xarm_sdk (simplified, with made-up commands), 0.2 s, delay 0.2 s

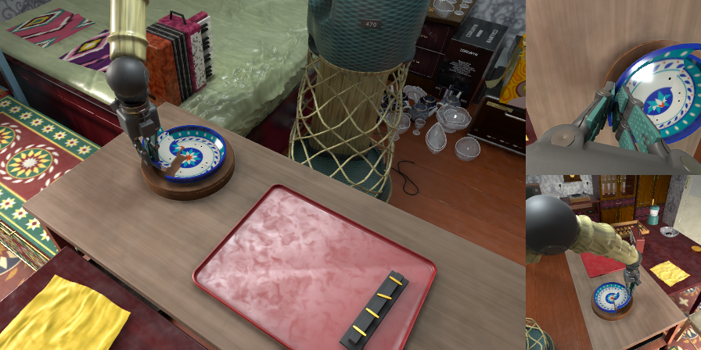R 715 -536 110, -1 -1 -100, -76 65 0, 9. Camera 1400 -120 829, -67 -12 -73, -18 98 1
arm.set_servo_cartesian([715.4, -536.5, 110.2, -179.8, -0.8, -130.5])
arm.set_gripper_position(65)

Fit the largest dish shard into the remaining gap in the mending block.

arm.set_servo_cartesian([716.7, -535.2, 106.0, -179.9, -0.9, -130.5])
arm.set_gripper_position(2)
